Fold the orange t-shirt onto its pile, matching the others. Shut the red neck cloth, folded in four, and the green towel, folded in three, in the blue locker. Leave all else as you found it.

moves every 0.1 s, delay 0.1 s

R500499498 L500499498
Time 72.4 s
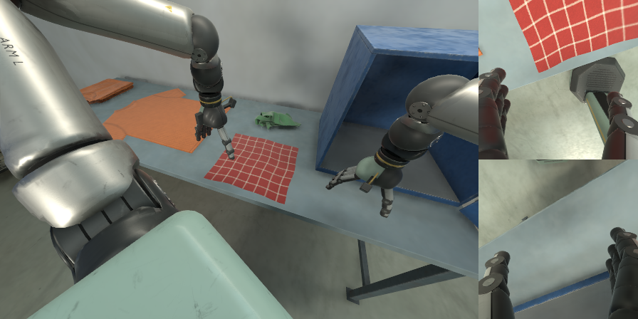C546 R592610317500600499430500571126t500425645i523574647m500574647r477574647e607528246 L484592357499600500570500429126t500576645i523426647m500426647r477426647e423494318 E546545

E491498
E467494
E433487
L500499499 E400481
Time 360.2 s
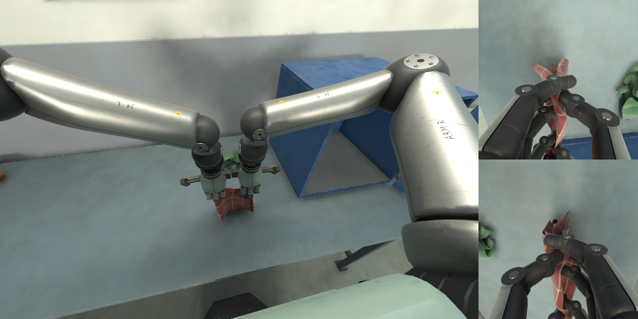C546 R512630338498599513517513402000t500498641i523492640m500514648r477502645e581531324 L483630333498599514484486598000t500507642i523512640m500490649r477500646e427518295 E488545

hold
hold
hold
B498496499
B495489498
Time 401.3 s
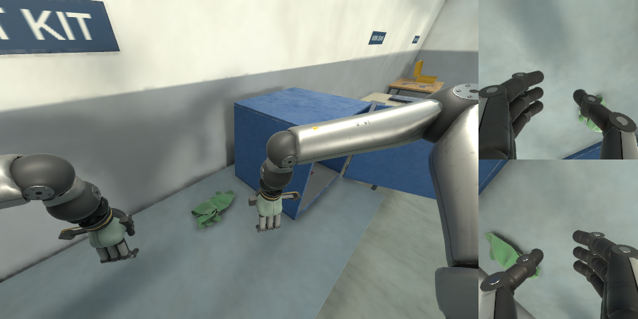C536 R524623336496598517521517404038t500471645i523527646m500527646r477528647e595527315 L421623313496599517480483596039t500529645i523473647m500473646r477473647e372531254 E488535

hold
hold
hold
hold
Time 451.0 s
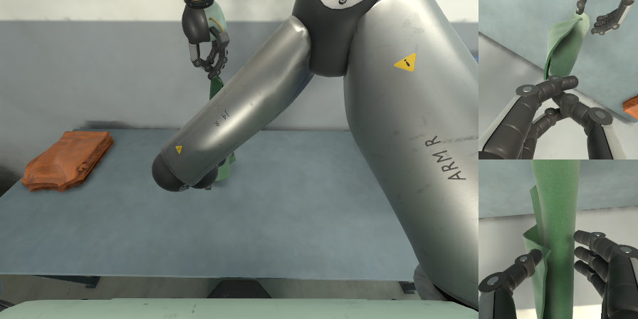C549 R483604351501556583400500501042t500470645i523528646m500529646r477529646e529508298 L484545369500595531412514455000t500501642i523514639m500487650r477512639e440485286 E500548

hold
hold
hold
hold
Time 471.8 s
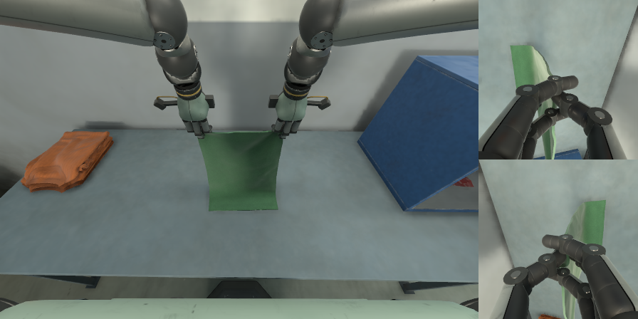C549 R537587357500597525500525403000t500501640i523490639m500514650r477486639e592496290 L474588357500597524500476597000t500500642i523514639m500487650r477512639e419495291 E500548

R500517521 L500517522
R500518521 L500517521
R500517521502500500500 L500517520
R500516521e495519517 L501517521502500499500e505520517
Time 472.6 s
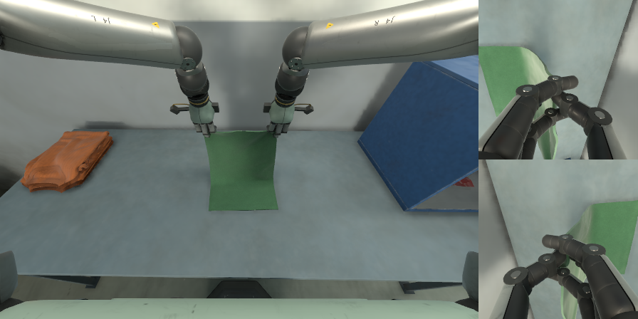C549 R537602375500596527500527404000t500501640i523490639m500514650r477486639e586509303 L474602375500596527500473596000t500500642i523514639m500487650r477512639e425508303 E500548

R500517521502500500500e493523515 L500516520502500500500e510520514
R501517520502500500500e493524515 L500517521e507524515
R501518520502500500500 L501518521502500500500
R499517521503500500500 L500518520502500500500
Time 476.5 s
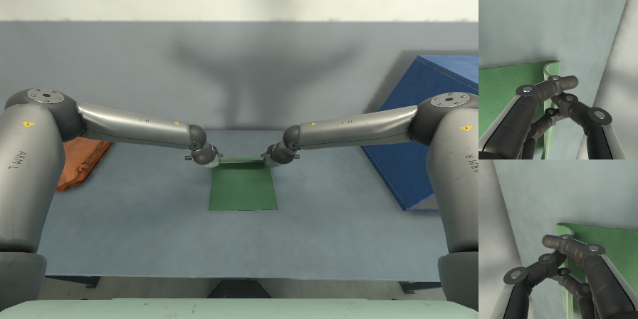C549 R540650378498577564502564423000t500501640i523490639m500514650r477486639e599548310 L473650377498577564498436577000t500499642i523514639m500487650r477512639e416547313 E500548

R501513484503500500500e507517498 L499514484503500500500
R501513484504500500500e510522495 L500513484503500500500
R501514484504500500500e508520496 L500513484503500500500e496517498
R501513485503500500500 L500513485504500500500e493521498
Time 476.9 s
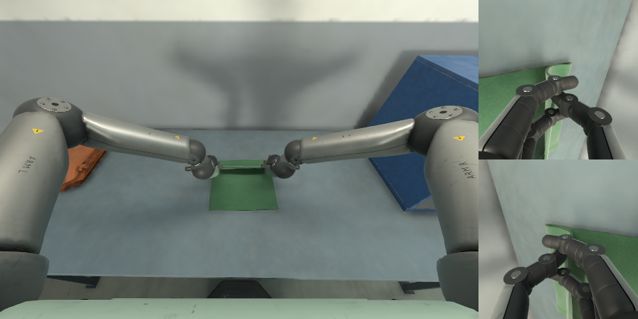C549 R540655372498573568502568427000t500501640i523490639m500514650r477486639e602555309 L473655370499574568499432574000t500499642i523514639m500487650r477512639e414552313 E500548

R501512486503500500500 L499512487e497517497
R501509489503500500500 L500509489502500500500e500511499
R501506492 L500506492502500500500
R501504495501500500500e503508498 L500504495
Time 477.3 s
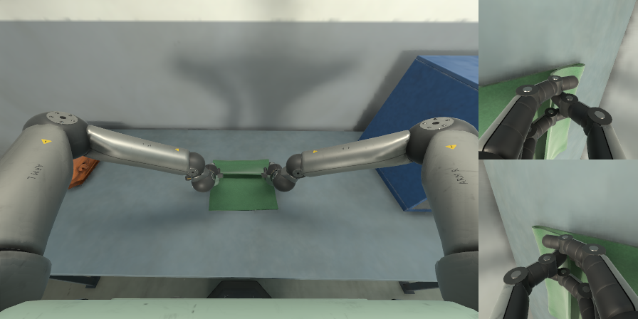C549 R540660367498571570502570429000t500501640i523490639m500514650r477486639e603558308 L473660366499571570498430571000t500499642i523514639m500487650r477512639e413558312 E500548

Re504507498
hold
R500499499
hold
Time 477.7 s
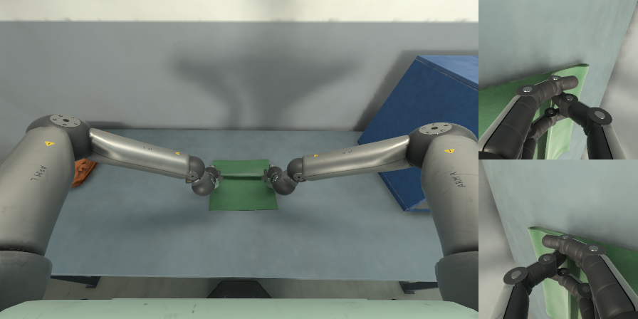C549 R540661367498571571502571429000t500501640i523490639m500514650r477486639e604560308 L473661365499571570498430571000t500499642i523514639m500487650r477512639e413558312 E500548

Rm500473488r500501500 Lt500481487i500499501r500500501
R500498500t500507495i500507503m500481491r500509503 L499498500501500501500t500490492i500491503m500518491r500492503
R500497500t500490502i500519506m500495495r500521506 Lt500508500i500479506m500503495r500478506
R500497500t500477505i500528507m500505497r500526507 L500498500t500521503i500474506m500493497r500473506
R499497500t500475505m500506496r500529505 L500497500t500524504i500473505m500492498
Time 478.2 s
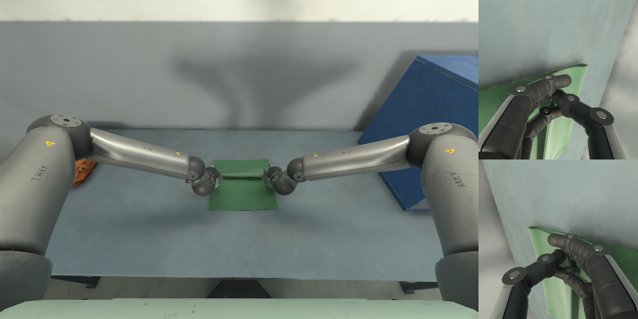C549 R540660367498571571502571429008t500490642i523510646m500516647r477506645e604560308 L473660366498571571499429571008t500510643i523493645m500484647r477491645e413558312 E500548

R499496500t500476504i500515502m500507498r500525503 L500497500t500523504m500492499r500481503
Rt500489501r500512501 L500497500t500511501m500496499
R499498500t500497501m500502501r500503501 Lt500503500m500499500r500495500
Rr500499500 Lr500499500
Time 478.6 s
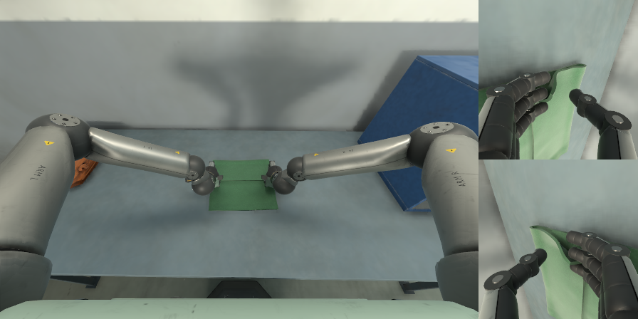C549 R540659367498571571502571429029t500476645i523520647m500522647r477522647e604560308 L473660366498571571499429571028t500524645i523480647m500478646r477478647e413558312 E500548

Rt500502500 Li500499500
Rm500499500r500499500
Lt500499500
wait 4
R499499496t500497500i500504500m500503500r500503500 L501499495t500504500i500496500m500497500r500497500
R498499492t500494500i500506500m500506500r500506500 L502498492t500506500i500494500m500494500r500494500
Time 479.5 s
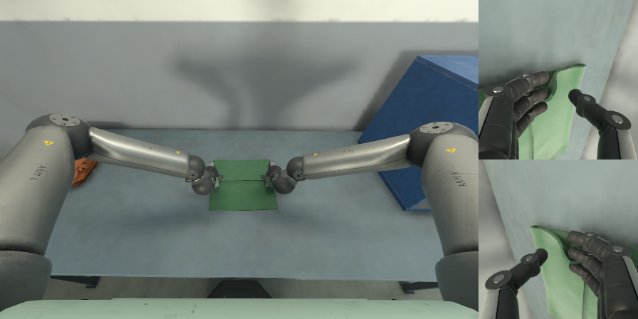C549 R540659367498571571502571429027t500477645i523521647m500522647r477521647e604560308 L473660365498571571499429570027t500523645i523478647m500478647r477478647e413558312 E500548

R497499488 L503498488500499499500r500495500
R497498484499500499500 L503498484
R498497481497500499500 L502497481497500500500
R499494480495500500500i500501500 L502495479494500500500
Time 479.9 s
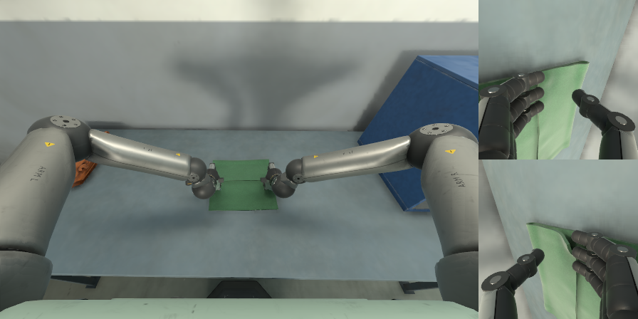C549 R539659360499572569502569428038t500471645i523526647m500527647r477527647e605561307 L474659359498572569498430572038t500528645i523473647m500473647r477473647e412559312 E500548

R500491480492500500500 L502492479492500500500
R500490480490500500500 L501490480491500500500
R500490480489500500500 L501490480489500500500
R500491480487500499500e496488503 L500492479487500500500
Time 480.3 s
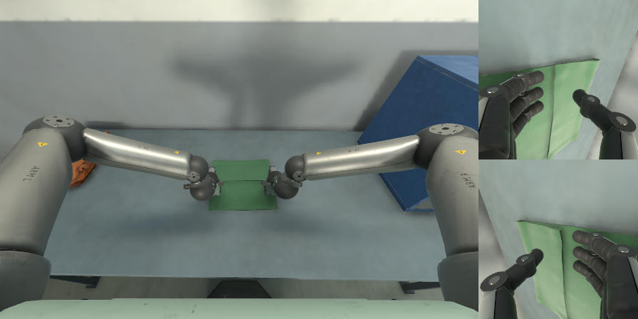C549 R539656353498580560502560420038t500471645i523527647m500527647r477527647e607559307 L475656351499579561498439579038t500529645i523473647m500473647r477473647e411557312 E500548

R500491479485500499500e495486503 L500491479486500500500
R500492480486500499500e497488503 L501492480486500500500
R501494482488500500500 L501494482487500500500
R500495486490500500500 L501495485490500500500
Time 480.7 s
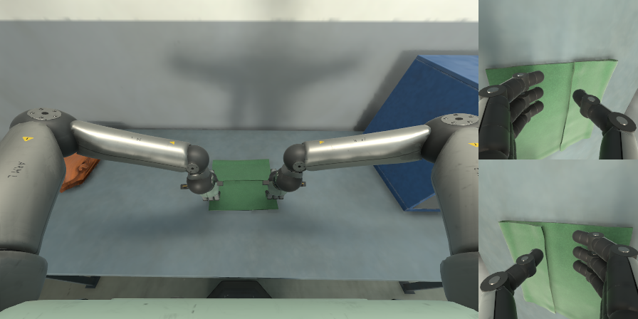C549 R539653344499590543503543410038t500471645i523527647m500527647r477527647e606553307 L475653342499590544498456590038t500529645i523473647m500473647r477473647e411553311 E500548

R500496489492501500500 L500496489493500500500
R500498493495500499500 L500497493495500499500
R500499496 L500499496
hold
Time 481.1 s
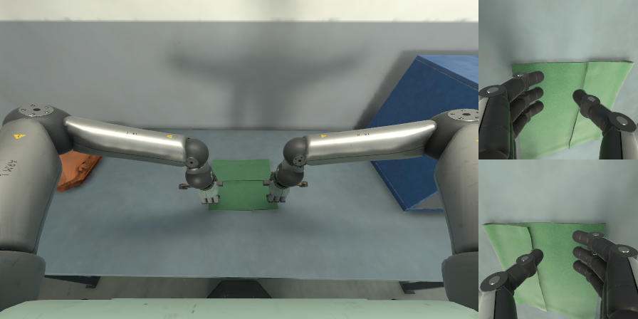C549 R539652340500594534503534406038t500471645i523527647m500527647r477527647e606552307 L475652338500594534497466594038t500529645i523473647m500473647r477473647e409552311 E500548

hold
hold
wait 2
R499499500
hold
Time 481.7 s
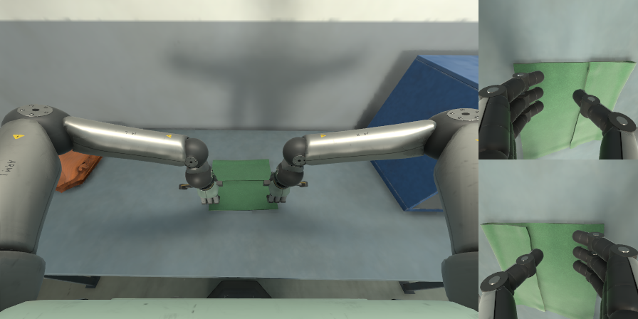C549 R539652340500594534503534406038t500471645i523527647m500527647r477527647e606552307 L476652338500594534497466594038t500529645i523473647m500473647r477473647e409552311 E500548

R499499499
hold
hold
R500501497498501500500 L500502498498500500500
R500504495496501500500 L500505496496500500500e503498502
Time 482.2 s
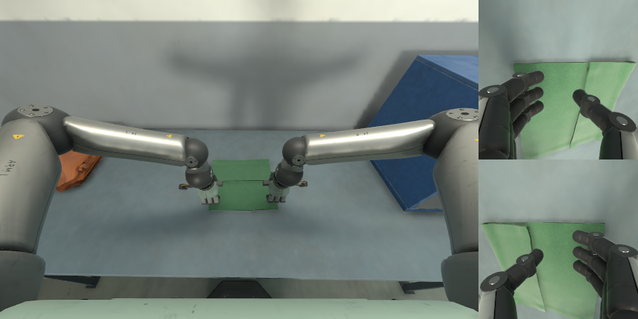C549 R539652340500594533502533406038t500471645i523527647m500527647r477527647e605552308 L475652338500594533497467594038t500529645i523473647m500473647r477473647e410552311 E500548

R500508493493500500500 L501508493493500500500e503501503
R500511491490500501500 L502511491490500500500
R501514490488500501500 L501514489488500500500
R501515489488500500500 L501516489488500500500
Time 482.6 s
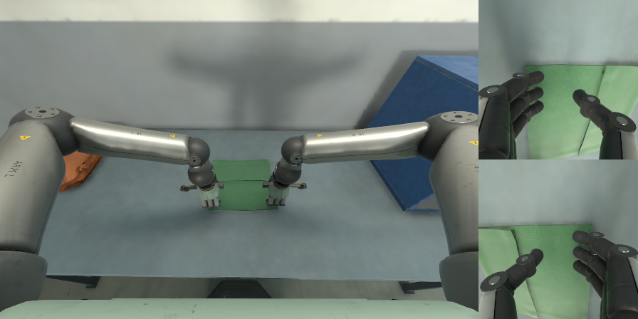C549 R539657336499598519502519402038t500471645i523527647m500527647r477527647e605555308 L476658334499598520497480598038t500529645i523473647m500473647r477473647e411554312 E500548

R500514490489500500500 L501514490489501500500
R500511491490500500500 L501511491490501500500
R500507493493500500500 L501508494493500500500
R500504495496500500500 L500505496496500500500
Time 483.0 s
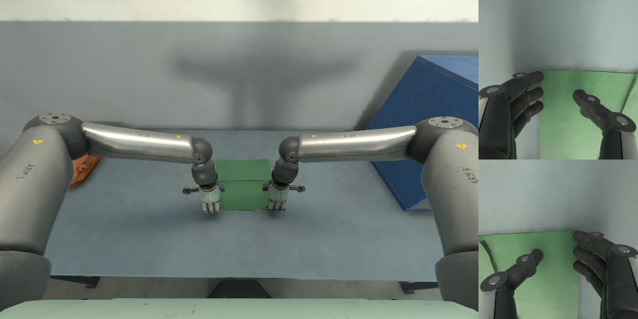C549 R539663332499600505502505400038t500471645i523527647m500527647r477527647e603558309 L477663330499600505498495600038t500529645i523473647m500473647r477473647e413558312 E500548

R501502497 L500502497
hold
hold
hold
hold
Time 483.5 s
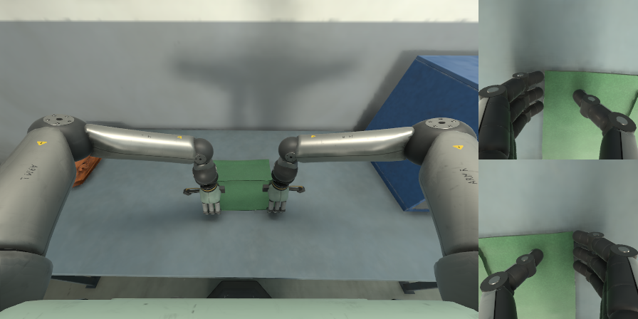C549 R540663332499600504502504400038t500471645i523527647m500527647r477527647e603558309 L477664330499600504498496600038t500529645i523473647m500473647r477473647e413558312 E500548

hold
hold
L500499500
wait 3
R500501498 L499501499
R500503498500500499500 L499503498
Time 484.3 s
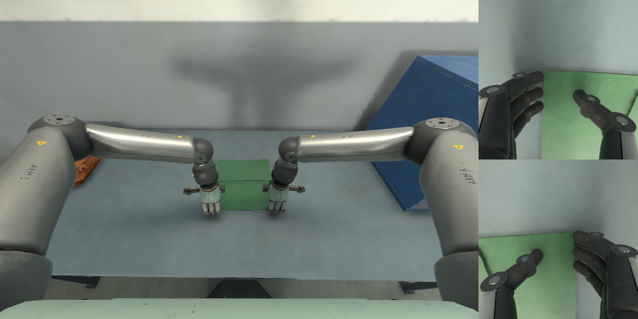C549 R540663332499600504502504400038t500471645i523527647m500527647r477527647e603558309 L477664330499600504498496600038t500529645i523473647m500473647r477473647e413559312 E500548

R500505498 L500505498
R499504499 L500504499499500499500
L500502499
hold
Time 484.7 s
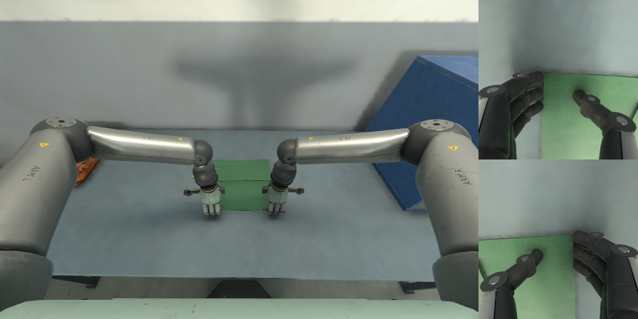C549 R540665331500600503502503400038t500471645i523527647m500527647r477527647e602559309 L476666330500600503498497600038t500529645i523473647m500473647r477473647e413560312 E500548

R500499499
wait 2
R500500499 L500500499
R500501499 L500501499
R500502499 L500502499
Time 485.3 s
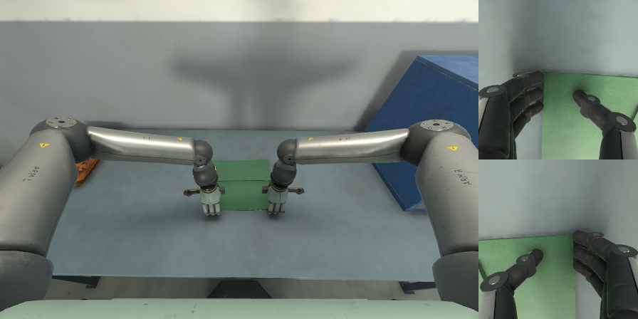C549 R540666331500600504502504400038t500471645i523527647m500527647r477527647e602560309 L477666330500600503498497600038t500529645i523473647m500473647r477473647e413560312 E500548

L500502499
R500501499 L499502499
L499503499
hold
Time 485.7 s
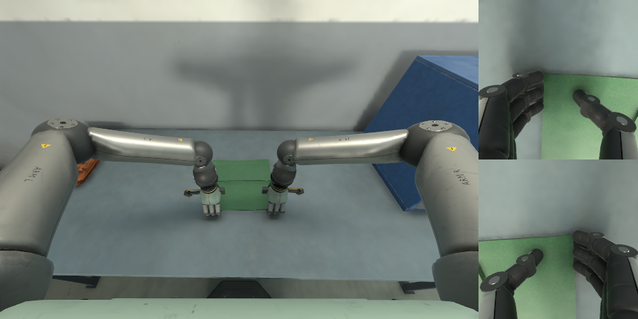C549 R540666332500600504502504400038t500471645i523527647m500527647r477527647e602560309 L477667330500600503498497600038t500529645i523473646m500473647r477473647e413561312 E500548

hold
R500501500t500504500i500496500m500496500r500496500 L499502500t500497500i500503500m500503500r500504500
R500501502t500507500i500493500m500493500r500493500 L499502501t500493500i500506500m500507500r500507500
R500501503t500510500i500490500m500489500 L499502503t500490500i500510500m500510500r500505500
R500501502t500505500i500495500m500495500r500495500 L500501503t500495500i500504500m500505500r500505500
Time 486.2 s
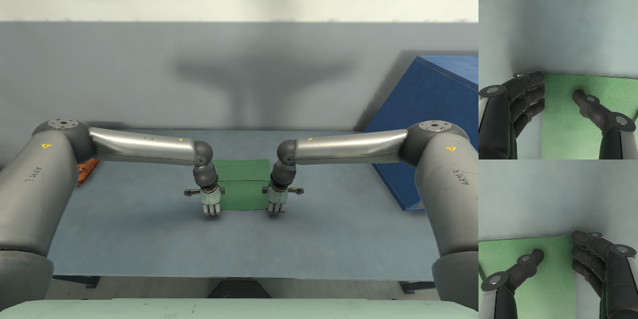C549 R540666333500600504502504400031t500474645i523523647m500523647r477523647e601560310 L476667331500600503498497600032t500526645i523476646m500477647r477477647e414561313 E500548

R500501502t500505500i500495500m500495500r500495500 L500502502t500495500i500504500m500505500r500505500
R500501502t500501500i500499500m500499500r500499500 L500502501t500496500i500504500m500504500r500505500
R499501502t500511496i500494498m500493498r500494498 L500501501500500500500t500491497i500505499m500505498r500505498
R499501502t500521491i500488496m500488496r500489496 L500502502t500480492i500511497m500511496r500510496
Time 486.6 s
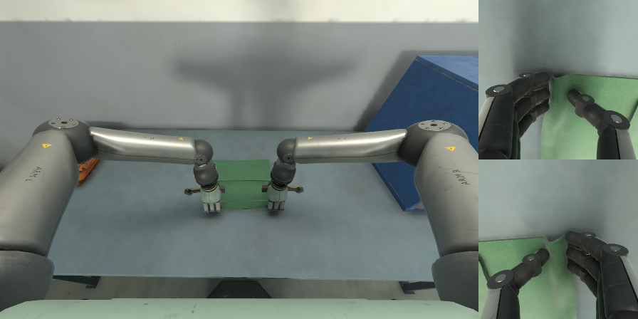C549 R540666334500600504502504400020t500480645i523517647m500517647r477518647e601560310 L477667332500600503498497600019t500520644i523482646m500483647r477483647e414561313 E500548

R500501501t500523489i500487495m500487495r500487495 Lt500475488i500513495m500513495r500513495
Rt500516493i500491497m500491497r500491497 Lt500483492i500509497m500510497r500509497
Rt500507498i500497500m500493498r500497500 L499499499t500492497i500504499m500507498r500504499
R500499499t500502501i500502502m500495500r500501502 Lt500497500i500499502m500505500r500499502
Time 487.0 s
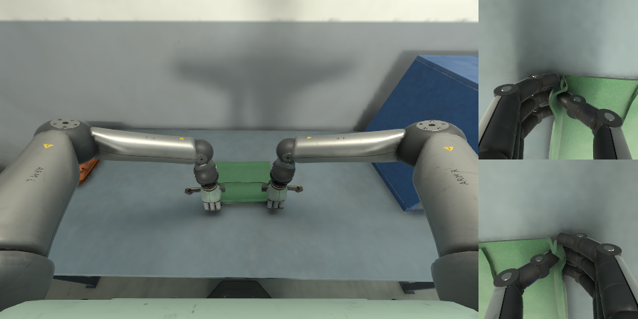C549 R539667334500600503502503400002t500493640i523506643m500512645r477508643e601560309 L477668333500600503498497600002t500507640i523493643m500487645r477492643e414561312 E500548

Rt500499502i500503502m500496500r500502502 Lt500500501i500497502m500504500r500498502
Rt500498502 Lt500502502i500497502m500503500r500498502
Rt500498502r500501501 Lt500502502m500503500
Rt500497502i500502502m500497500r500501501 Lt500503502i500498501m500502500r500498501
Lt500503502
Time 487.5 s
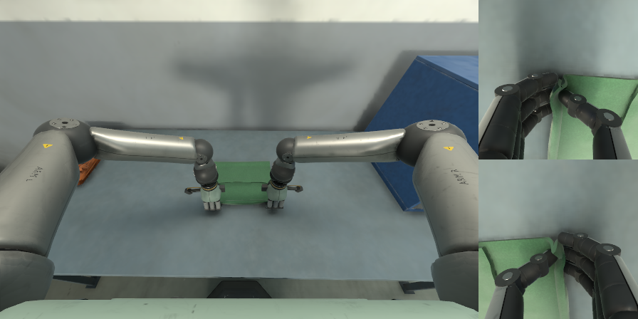C549 R539666334500600504502504400005t500490643i523510646m500512647r477512646e601560310 L476667333500600503498497600005t500510643i523489646m500488646r477489646e414561313 E500548

Ri500501501
Rt500500501i500498500m500496499r500499500 Lt500501501m500503500r500501500
Rt500509496i500494497m500492497r500494498 Lt500492497i500505499m500507498r500505498
R500500500t500518491i500489495m500486495r500489496 L500500500t500483491i500510496m500513495r500511496
R500500500t500523487i500487494m500483493r500486494 Lt500477487i500513494m500516493r500513494
R500499500t500522487 L500499500
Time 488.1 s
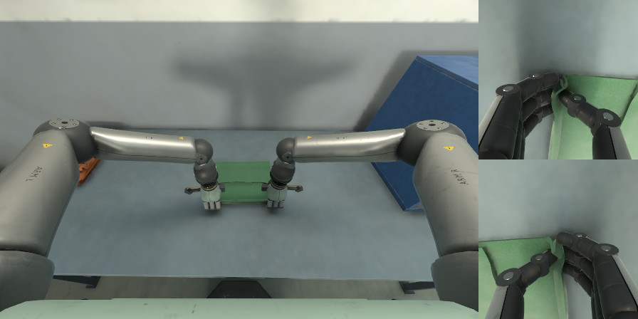C549 R539666334500600504502504400002t500492643i523504644m500511647r477506645e601560310 L477667333500600503498497600002t500508642i523495644m500488646r477494644e414561313 E500548

Ri500492497m500482493 Li500507498m500516494
R501498500t500522487 L499498500r500508497
Lm500517493
Rr500491496 Lt500479488
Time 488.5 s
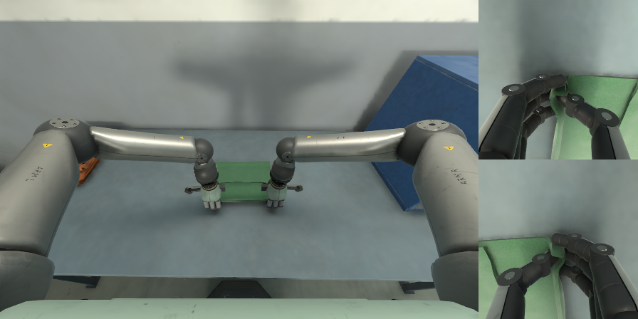C549 R539666335500600503502503400001t500493642i523501643m500512647r477504644e601560310 L477667333500600503498497600001t500507642i523501642m500488646r477496644e414560313 E500548

Lm500518493r500508496
Lt500479487
Ri500493497 L499499499501500501500i500503498r500509496
R500497501 L499497500
R500495502m500481492 L499494502
R501492505 L499491505
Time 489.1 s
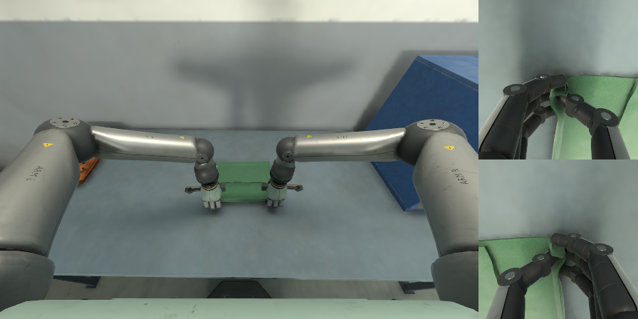C549 R539665335500600504502503400001t500493643i523500643m500512647r477504644e600559310 L477666334499600504498496600001t500507642i523501642m500488646r477496644e414560313 E500548

R501489507 L499488508i500503499
R501486510501500500500 L499485510
R501486511 L499484511501500500500
R501486512 L499484511
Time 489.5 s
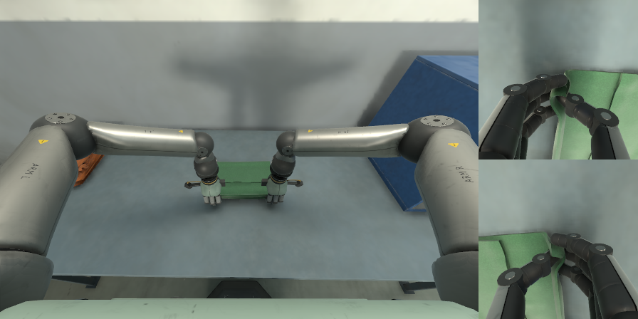C549 R539661339500600504502504400001t500493643i523500643m500512647r477504644e600556310 L477661338500600504498496600001t500507642i523501642m500488646r477496644e415556313 E500548

R500485513 L499484512501499500500
R500484513501500500500 L499484513
R501485513 L499484513
R501485513500500500500 L499484513
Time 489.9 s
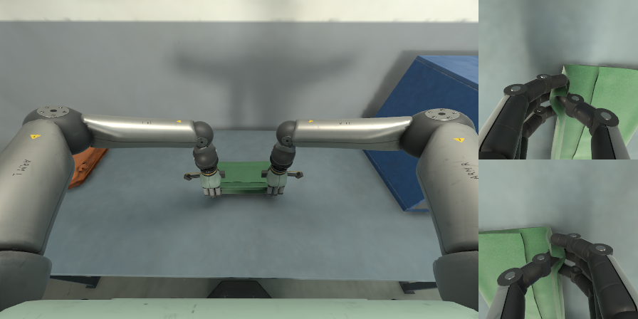C549 R539655345500600505503505400001t500493643i523500643m500512647r477504644e599553311 L477655343500600505497495600001t500507642i523502642m500488646r477497644e415553313 E500548

R500485513 L499484513
R500485514 L499485514e507485502
R500485515499500500500e490486504 L499486514500500500500e510480502
R501488515e486483505 L499488515e511486502
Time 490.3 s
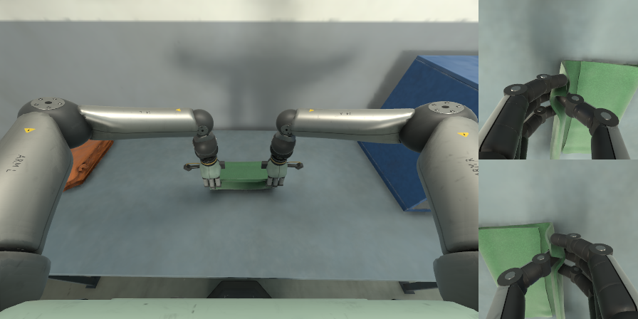C549 R539649351500600504503504400001t500493643i523500643m500512647r477503644e596549312 L476649349500600505497495600001t500507642i523502642m500488646r477497644e418546314 E500548

R501491517e484487505 L499491517499500500500
R500496518499500500500e486497505 L498496518
R500500519 L498500519499500500500
R501503519499501500500 L498503519498500500500
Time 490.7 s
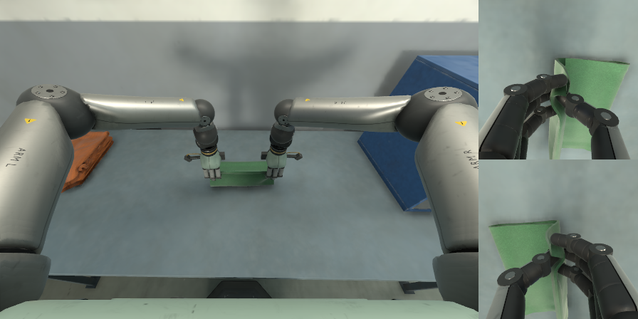C549 R539646359500600502503502400001t500493643i523500643m500512647r477503644e591545314 L476646357500600503497497600001t500507642i523502642m500488646r477497644e422545315 E500548

R501505519498501500500 L499504519
R501506518 L499505518499500500500
R500506518499500499500 L498506518498500500500t500479487
R500508517498500499500 L498508517498500500500
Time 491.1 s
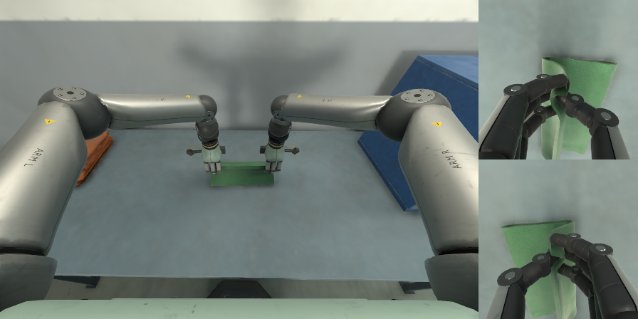C549 R538649368500600499502499400001t500493643i523500643m500512647r477503644e583548316 L476648367500600499497501600001t500507642i523502642m500488646r477497644e429547317 E500548

R501510516498500500500 L498510516498500500500m500519493
R501512514498500500500 L498512515498500501500
R502513514498500500500 L499513515498500501500
R502514513498500499500 L499514514498500500500
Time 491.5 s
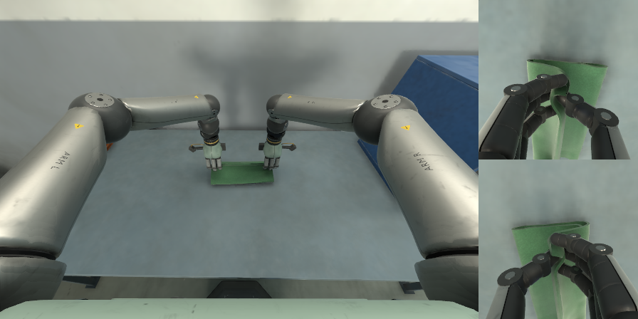C549 R538653374500600496502496400001t500493643i523500643m500512647r477503644e572553318 L476653373499600496498504600001t500507642i523502642m500488647r477497644e440552318 E500548

R502514513498500499500 L498514513498500500500
R502513510497500500500 L497513510498500500500
R501509508 L498509508
R501505505 L498506505499500500500
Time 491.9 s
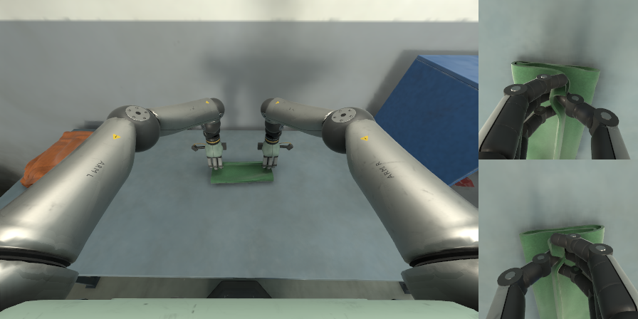C549 R538659380500600491503491400001t500493642i523500643m500512647r477504644e557561317 L476659378500600492498508600001t500507642i523502642m500488647r477497644e452559318 E500548

R502503502500500499500 L498503502
hold
hold
hold
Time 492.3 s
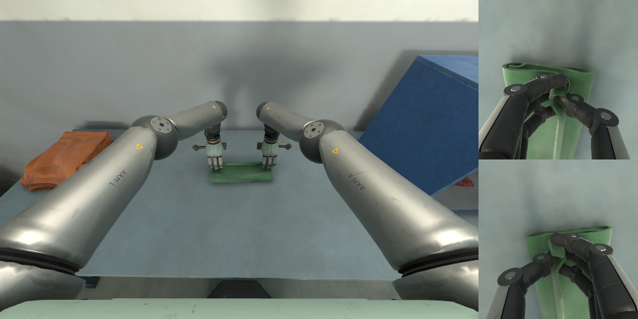C549 R538661382500600491503491400001t500493642i523500643m500512647r477504644e551564316 L476660380500600491498509600001t500507642i523502642m500488647r477497644e457562317 E500548

hold
R502498496i500494497 Lm500518493
R502497496t500510493i500504500m500491496r500501499 L498498496t500490494i500493502m500509496r500499500
R502496495t500488501i500522503m500510499r500519502 L498497496t500513501i500476505m500491500r500481503
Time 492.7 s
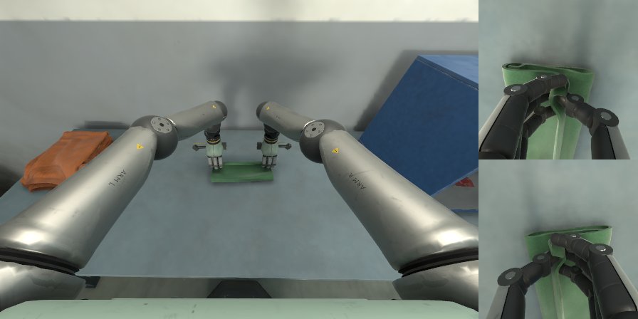C549 R538660382500600491503491400002t500493642i523502643m500513647r477505644e551564317 L476660380500600491498509600002t500507642i523499643m500487647r477495644e456562317 E500548

R502496495t500471503i500529504m500522500r500526503 L498497496t500529503i500469505m500482500r500473503
R501496495t500468503i500526503m500524500r500524503 L499497495t500532503i500475503m500479500r500475502
R500497495i500520501r500519501 L500497495i500480500m500482500r500481500
R501497495t500488500m500508500 L499497496t500512500m500490500
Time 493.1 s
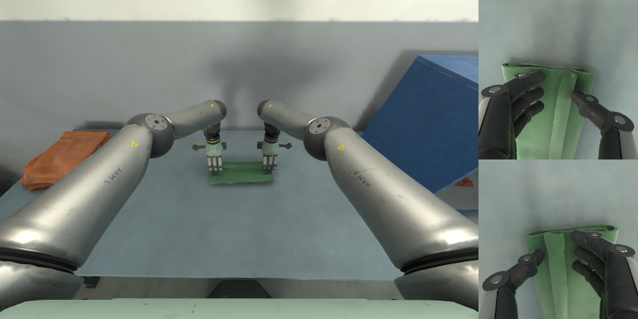C549 R538659381501600491503491400053t500464645i523532647m500535647r477532647e554562317 L475659380500600492498508600052t500536645i523468647m500466647r477467647e454561317 E500548

R500497495t500496500m500502500 L500497496m500496500r500495500
Lt500501500i500498500
hold
R501498496 L499499496
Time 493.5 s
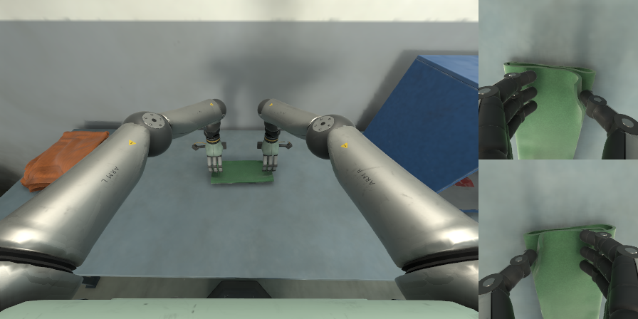C549 R538659381500600491503491400056t500462645i523536647m500536647r477536647e555562317 L476659379500600492498508600056t500538645i523464647m500464647r477464647e454560317 E500548

hold
hold
hold
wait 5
R501499495 L499499495
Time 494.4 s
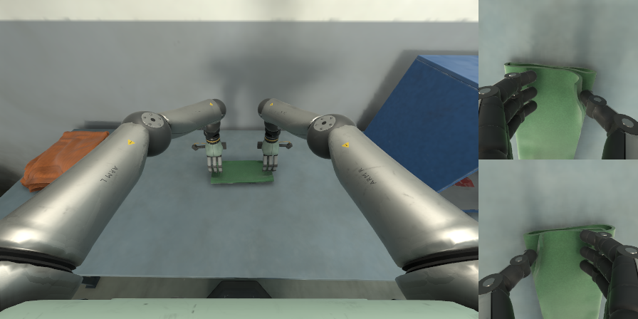C549 R538658381500600491503491400056t500462645i523536647m500536647r477536647e555561317 L476659379500600492498508600056t500538645i523464647m500464647r477464647e454560317 E500548

R502499494
L499498496
hold
R500499496
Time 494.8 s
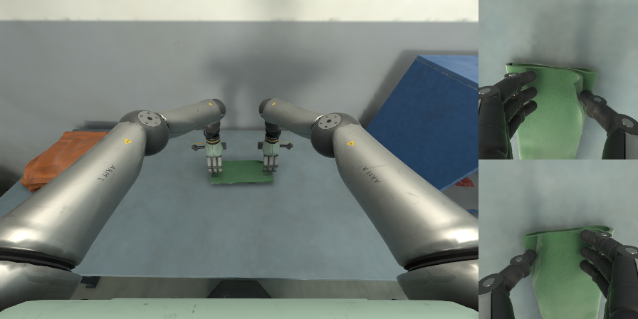C549 R539658380500600491503491400056t500462645i523536647m500536647r477536647e557561318 L475658379500600492498508600056t500538645i523464647m500464647r477464647e452559318 E500548

hold
R500499498501500500500t500498500i500502500m500502500r500502500 L499499498501500500500
R501498500504501500500 L499498501504500500500
R501496503507501500500 L499496504507500500500
R501492506510500501500 L500492506510500500500
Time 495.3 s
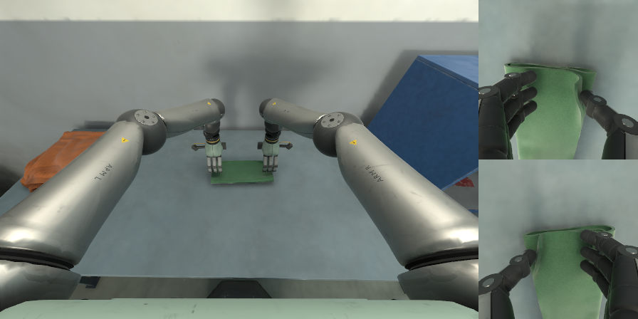C549 R539658381501600496502496400059t500461645i523537647m500538647r477538647e563559318 L475658380500600497498503600056t500538645i523464647m500464647r477464647e447558318 E500548

R500483506511503501500 L500483506512500500500
R501472505509507500500 L497471505513500500500
R501472503505511500500 L495466502511500500500
R501481500502514501500 L492470498507500500500
